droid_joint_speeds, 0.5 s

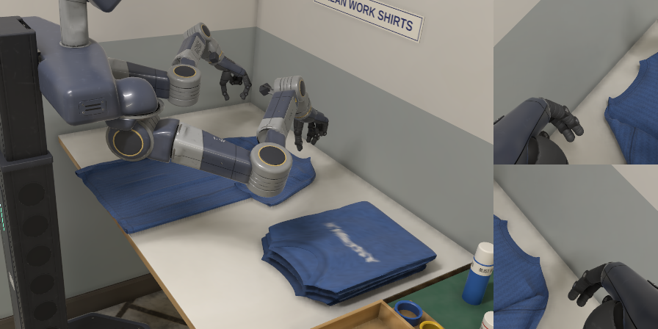R joints 37 81 -74 82 61 -67 26, 629 -144 959, 8 2 -100, 95 30 8, 38, tips 15 20 124, 23 74 126, 6 73 125, -10 40 66, -21 39 60. L joints -29 86 80 80 -47 -82 -67, 627 238 961, 7 -2 -100, -96 28 -7, 38, tips 15 -20 124, 24 -73 125, 6 -73 125, -10 -40 66, -21 -39 59. Torso joints 510. Base. Camera -368 -1301 1692, 50 72 -47, 84 -54 7

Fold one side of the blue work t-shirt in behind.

[0.29, 0.04, 0.06, 0.36, 0.16, -0.12, -0.04, 0.61, 0.000, 0.000, 0.000, 0.000, 0.000, 0.000, 0.000, 0.000, 0.000, 0.000, 0.000, 0.000, 0.000, 0.000, 0.000, 0.04, 0.07, -0.04, 0.31, -0.04, -0.31, -0.27, 0.60, 0.000, 0.000, 0.000, 0.000, 0.000, 0.000, 0.000, 0.000, 0.000, 0.000, 0.000, 0.000, 0.000, 0.000, 0.000, 0.002, 0.000, 0.000, 0.000]
